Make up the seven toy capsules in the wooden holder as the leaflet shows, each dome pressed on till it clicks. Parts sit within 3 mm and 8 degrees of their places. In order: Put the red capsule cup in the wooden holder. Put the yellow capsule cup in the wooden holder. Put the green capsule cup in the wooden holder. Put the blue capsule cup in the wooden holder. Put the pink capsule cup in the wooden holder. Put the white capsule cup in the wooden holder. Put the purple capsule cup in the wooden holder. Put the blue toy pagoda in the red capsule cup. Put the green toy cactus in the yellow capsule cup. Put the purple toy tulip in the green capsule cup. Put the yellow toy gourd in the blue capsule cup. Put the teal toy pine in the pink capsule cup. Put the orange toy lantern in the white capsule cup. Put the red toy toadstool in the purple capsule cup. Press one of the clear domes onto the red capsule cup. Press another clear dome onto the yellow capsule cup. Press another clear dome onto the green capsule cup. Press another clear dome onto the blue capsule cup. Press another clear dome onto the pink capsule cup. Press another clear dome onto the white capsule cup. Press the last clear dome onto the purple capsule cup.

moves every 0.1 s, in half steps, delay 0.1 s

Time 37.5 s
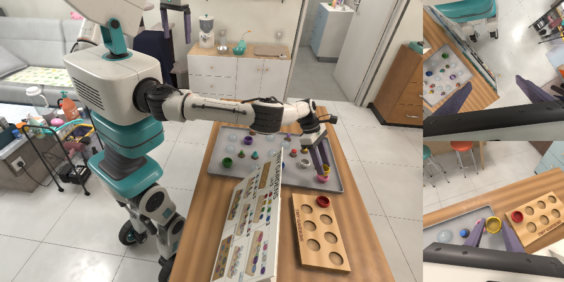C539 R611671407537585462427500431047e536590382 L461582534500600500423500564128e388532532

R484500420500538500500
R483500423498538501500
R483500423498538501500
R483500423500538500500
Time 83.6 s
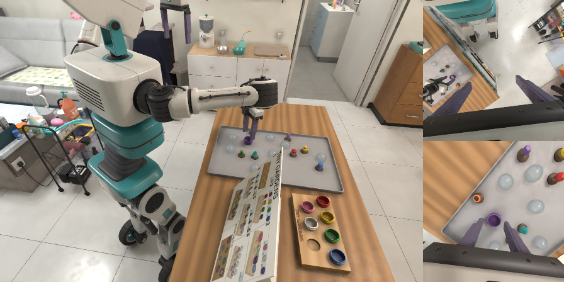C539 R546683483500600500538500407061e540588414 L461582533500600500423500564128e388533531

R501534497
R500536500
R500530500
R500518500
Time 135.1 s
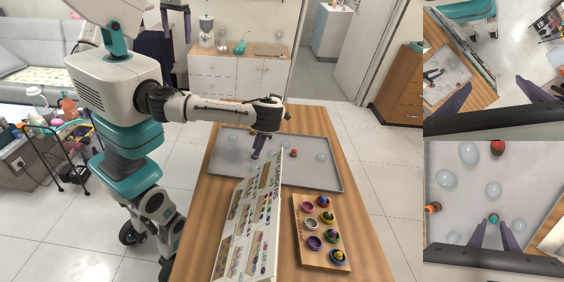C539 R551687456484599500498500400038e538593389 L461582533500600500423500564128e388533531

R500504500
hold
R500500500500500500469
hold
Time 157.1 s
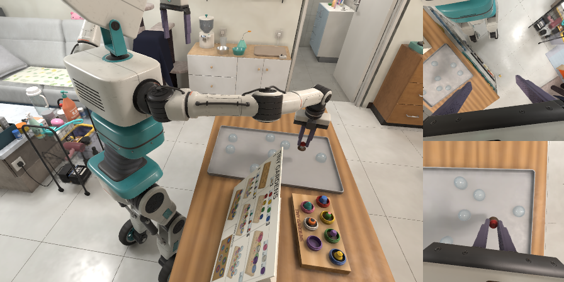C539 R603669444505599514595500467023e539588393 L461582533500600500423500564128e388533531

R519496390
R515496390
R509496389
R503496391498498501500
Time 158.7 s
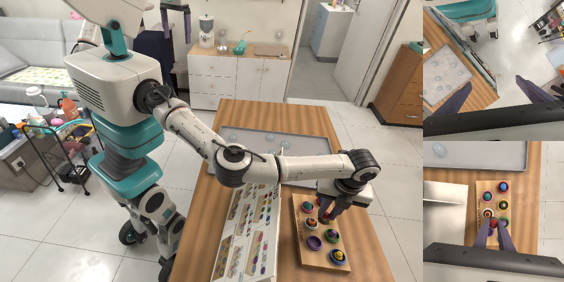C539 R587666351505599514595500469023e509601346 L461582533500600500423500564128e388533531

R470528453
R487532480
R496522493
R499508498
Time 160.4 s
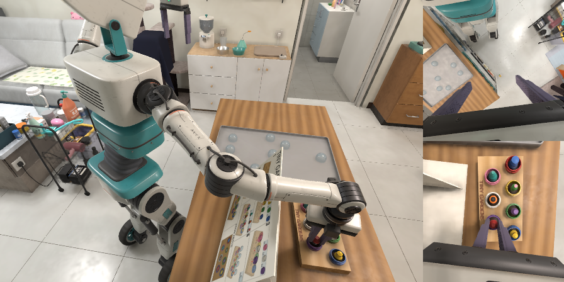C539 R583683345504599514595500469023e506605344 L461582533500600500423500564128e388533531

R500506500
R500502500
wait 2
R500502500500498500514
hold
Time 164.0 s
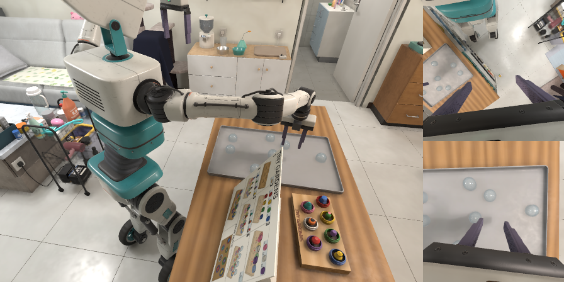C539 R589674459506599512592500462060e539587396 L461582533500600500423500564128e388533531

R466504605501502502500e505492578
R465504604502502499500
R465510594501502497500
R467522578500502500500
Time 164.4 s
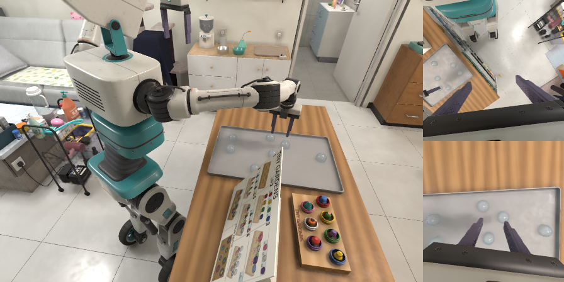C539 R581675482505599513592500460060e540586413 L461582534500600500423500564128e388533531

R479532552
R491534523
R499522506
hold
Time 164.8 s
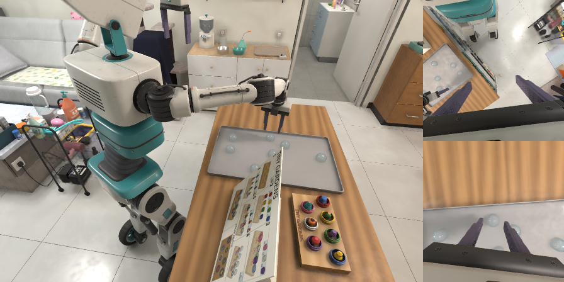C539 R577682491505599512591500460060e539590420 L461582534500600500423500564128e388533531

R500500500
hold
hold
R499516498
R499532498
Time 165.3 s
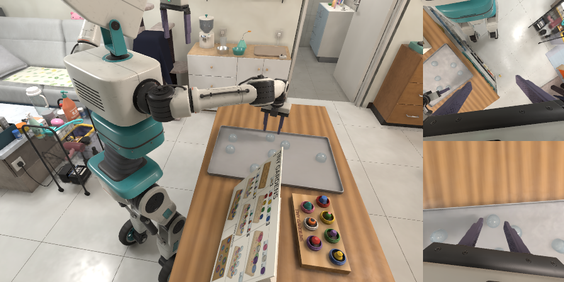C539 R577682491505599513592500460060e539590420 L461582533500600500423500564128e388533531

R502544499
R500548500
R498538501
R500522500
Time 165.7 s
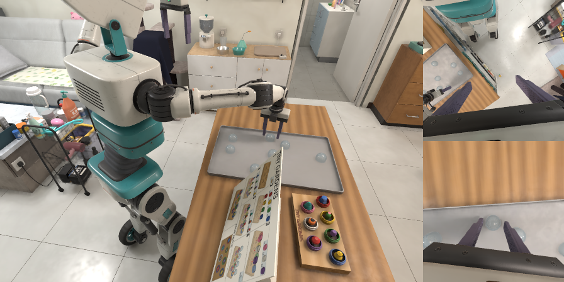C539 R577692491505599512592501460060e539595422 L461582533500600500423500564128e388533531

R500510500
hold
hold
R500500500500500500474
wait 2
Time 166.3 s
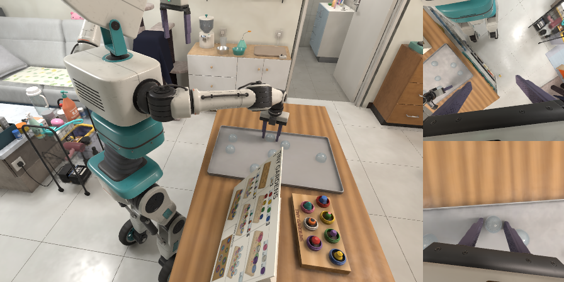C539 R577694491505599513592500460060e539596423 L461582533500600500423500564128e388533531

hold
hold
hold
hold
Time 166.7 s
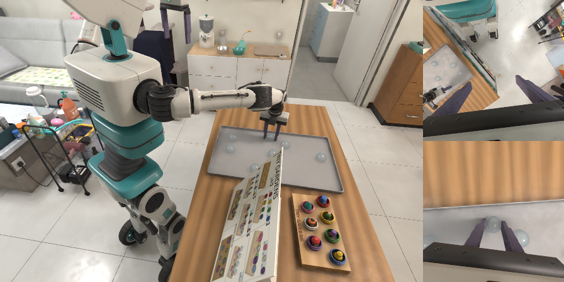C539 R577694491505599513592500460044e539596423 L461582533500600500423500564128e388533531

hold
R500484500
R500464500
R502438499
R501422494
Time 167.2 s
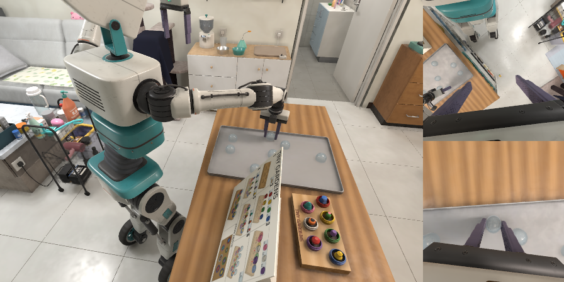C539 R577689491505599513592500460044e539592421 L461582533500600500423500564128e388533531

R506418472e503454460
R513430446500502500500e504460443
R521456422e502474430
R525482405498502501500e499494422
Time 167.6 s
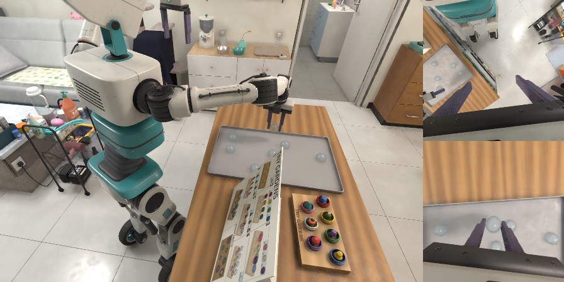C539 R579672483506599513591500459044e540584408 L461582534500600500423500564128e388533531

R526494400498502501500e496502419
R526496400500504500500
R526496400
R527498399498502501500
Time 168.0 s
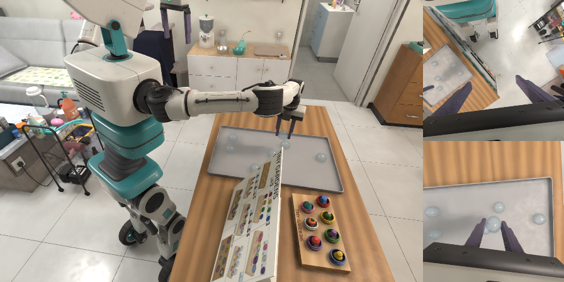C539 R585670461506599513590500457044e538585390 L461582533500600500423500564128e388533531

R527496399498502501500
R527496399
R526496400500502500500
R526496400500504500500
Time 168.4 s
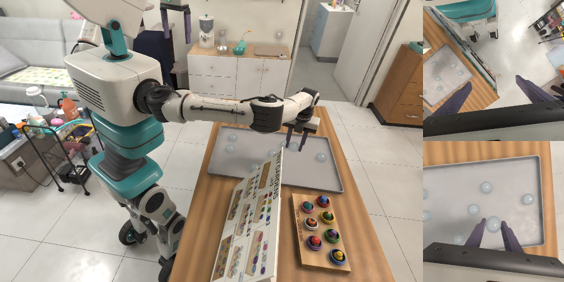C539 R591670439506599513590500456044e534588376 L461582533500600500423500564128e388533531

R527496399
R527496399498502501500
R526496400498502501500
R526498400
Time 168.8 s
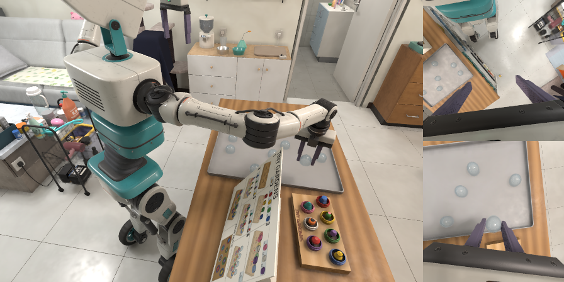C539 R597669416506599513589501454044e529591367 L461582533500600500423500564128e388533531

R527496399499504498500
R527498402
R525508410
R521518422498502501500
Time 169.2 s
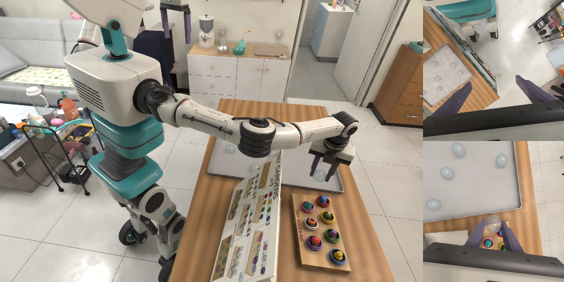C539 R603668395506599513588500453044e527593364 L461582533500600500423500564128e388533531

R513526451
R506530480
R501520494
R502508499
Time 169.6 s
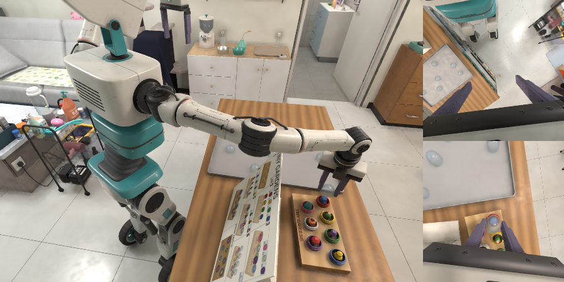C539 R605674386506599512588501452044e528593365 L461582533500600500423500564128e388533531

hold
hold
hold
R499512503
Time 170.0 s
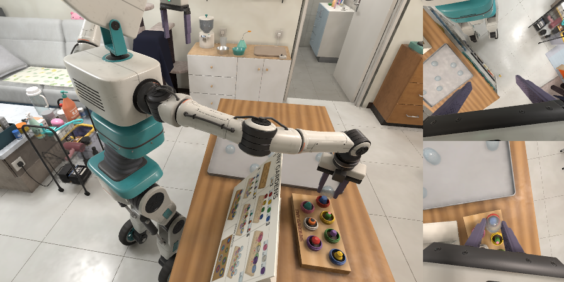C539 R605674385506599512588500452044e528593366 L461582533500600500423500564128e388533531

R499526503
R500532500501500497500
R500530500
R499526498
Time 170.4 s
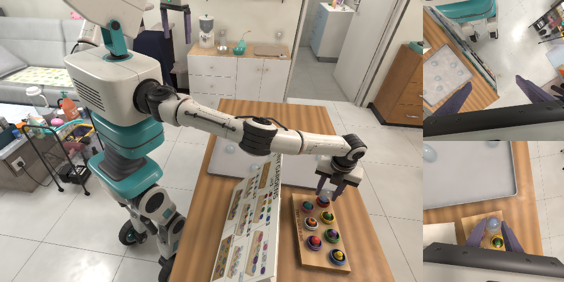C539 R605681386507599512588500452045e529594366 L461582533500600500423500564128e388533531

R500520500
R502516499
R501514502
R500514500
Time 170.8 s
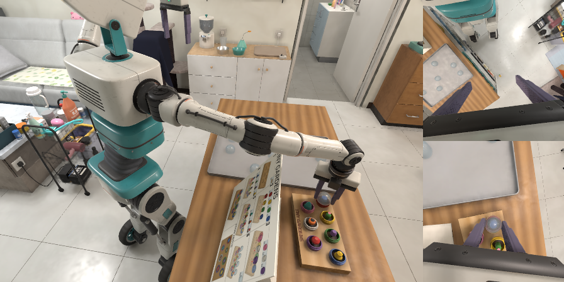C539 R605684386507599512588500452047e529594368 L461582533500600500423500564128e388533531

R500514500
R500520500
R500524500
R500528500
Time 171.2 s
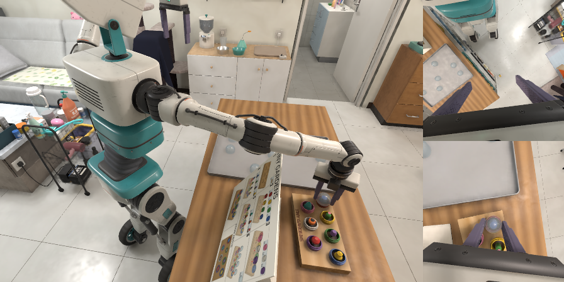C539 R605685386508599513587499452048e530595368 L460582534500600500423500564128e388533531

R500530500
R500530500
hold
hold
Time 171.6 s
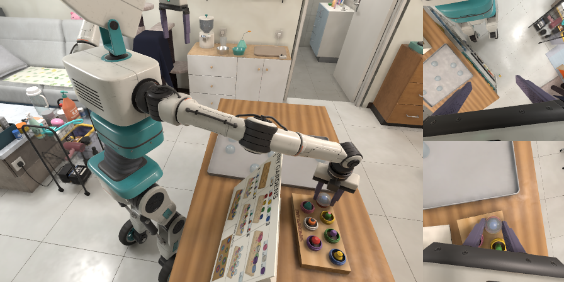C539 R605686386508599513587499451048e530595369 L460582534500600500423500564128e388533531

R498512501
R498502501499498503511
R498500501499500503500
hold
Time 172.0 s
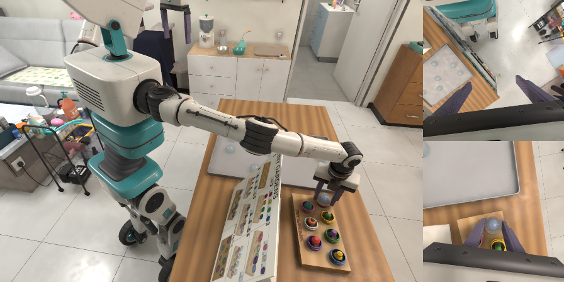C539 R605686386507599512588500452048e530595368 L461582533500600500423500564128e388533531

hold
hold
hold
hold
hold
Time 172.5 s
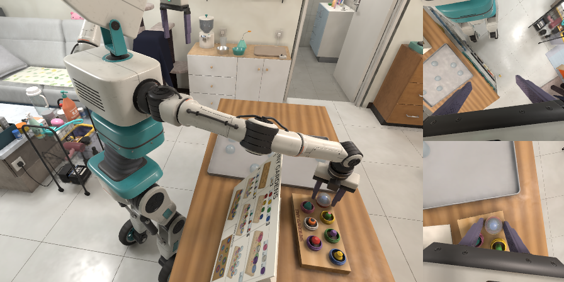C539 R605686386507599512587500452059e530595369 L461582533500600500423500564128e388533531

R500482500
R500464500
R499442506
R497428521
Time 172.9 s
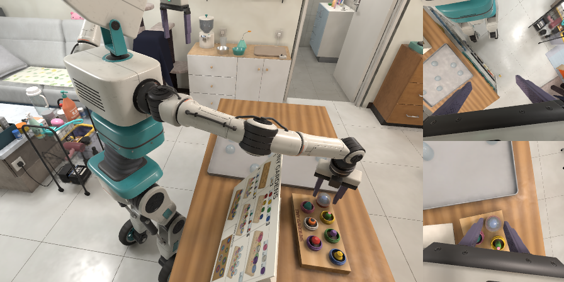C539 R605678386507599512587500452059e528594366 L461582533500600500423500564128e388533531

R492442550500504500500
R488468581500506500500
R488490599498508501500
R486502604498508501500
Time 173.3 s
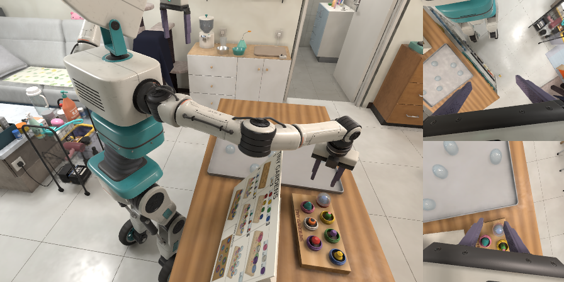C539 R603670402508599512585499448059e529592366 L461582533500600500423500564128e388533531

R486508604500508500500
R486508604503508501500
R486508604501506502500
R486508604500506500500e523488554
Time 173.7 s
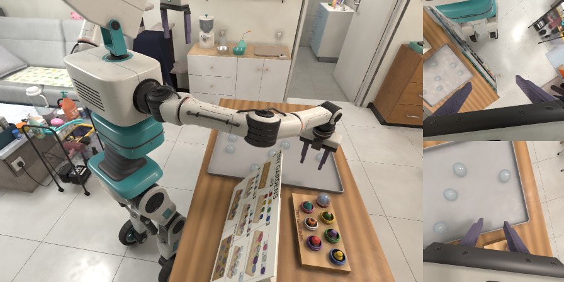C539 R600671425508599511582500443059e533591375 L461582533500600500423500564128e388533531

R486508604502508499500e523488557
R486508604502508499500e519492559
R485508602500508500500e519496566
R485506602500508500500e517494575
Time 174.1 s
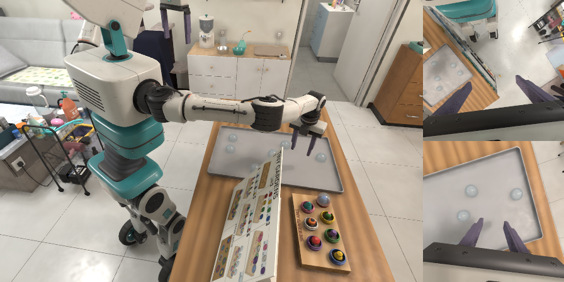C539 R597673448509599510579500438059e538589389 L461582533500600500423500564128e388533531

R485508602500508500500
R487508601502506499500
R489516593502506499500
R491526578500506500500
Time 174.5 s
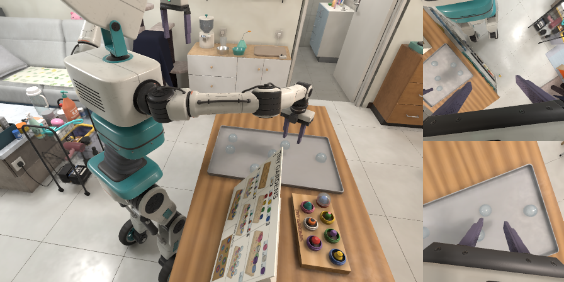C539 R593676469509599510575500434059e540590407 L461582533500600500423500564128e388534531

R494534549
R497534521
R500520504
R500506500502500499500
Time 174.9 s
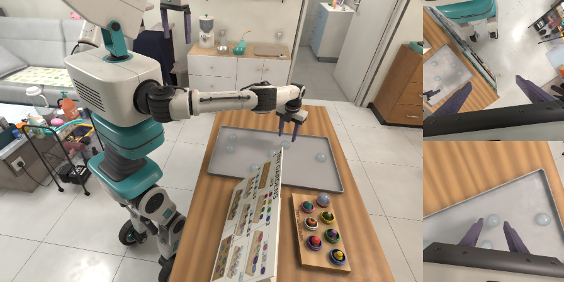C539 R593682476509599510574500433059e540593414 L461582533500600500423500564128e388534531

hold
hold
hold
R502516499 Le498490504
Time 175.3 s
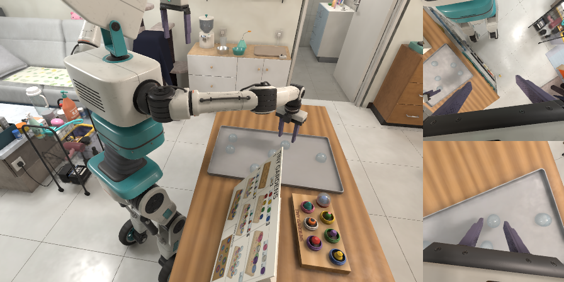C539 R592682476509599510574500433059e540593414 L461582533500600500423500564128e388534531

R501532497
R501546497
R501548497
R502536499
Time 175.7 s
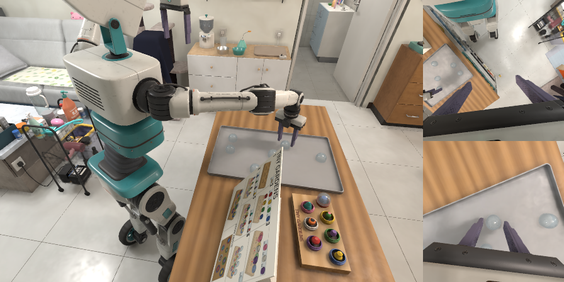C539 R593691475509599510574500433059e540597416 L461582534500600500423500564128e388532532

R501522502
R498510501
R500504500
hold
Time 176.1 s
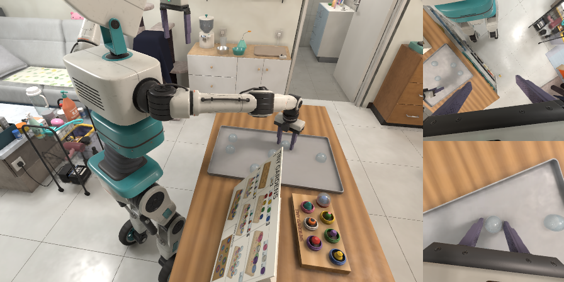C539 R593694476509599510574500433059e539598417 L461582533500600500423500564128e388532532

R500500500500500500475
hold
hold
hold
hold
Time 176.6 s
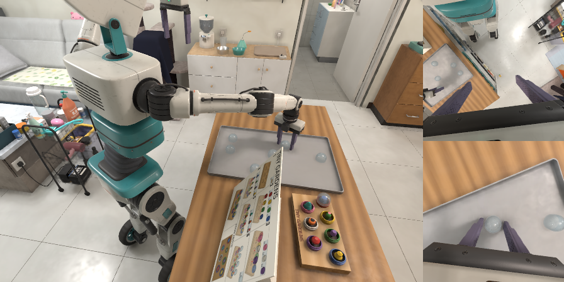C539 R593694476509599510574500433047e539598417 L461582533500600500423500564128e388532532

hold
hold
hold
R500482500
R500460500
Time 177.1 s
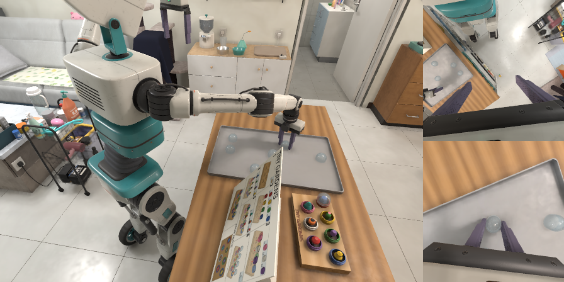C539 R593693475509599510574500433043e540598416 L461582533500600500423500564128e388532532

R499432498
R499414491
R502418463
R507436429500502500500
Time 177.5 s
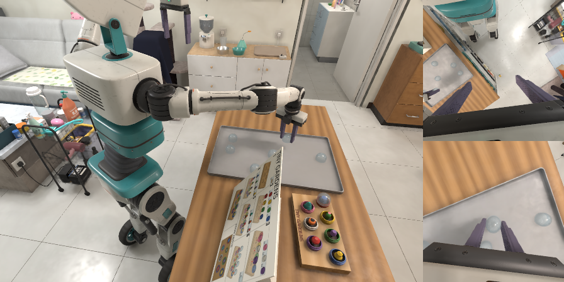C539 R593678474510599510574500433043e540589409 L461582534500600500423500564128e388532532

R509464404
R509486392499502503500
R509496389
R509496389498502501500
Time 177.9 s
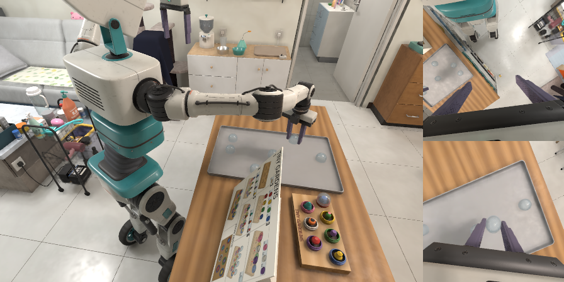C539 R595671453510599510573500432043e538588389 L461582533500600500423500564128e388532532

R509496389500502500500
R509496389500502500500
R511496388
R511494388498502501500
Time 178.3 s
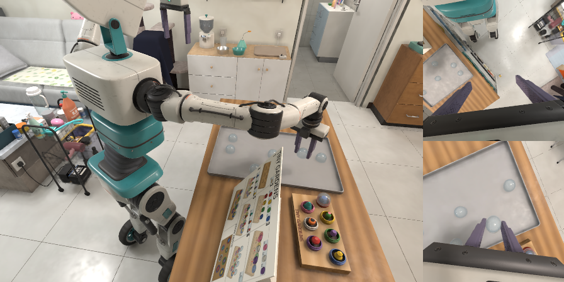C539 R597670428510599511572500431043e532590372 L461582533500600500423500564128e388532532

R511496388
R509496389500502500500
R509496389500502500500
R508496387
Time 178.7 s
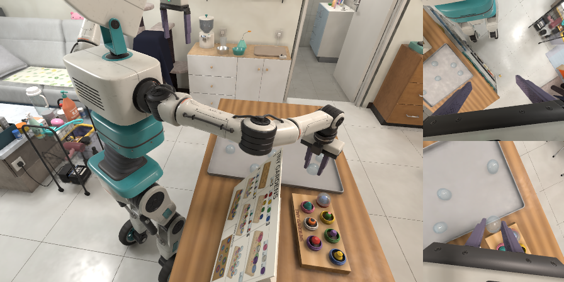C539 R599669403510599510571500430043e525593361 L461582533500600500423500564128e388532532

R511496388498502501500
R509498389
R509504396499502498500
R508514409499502498500
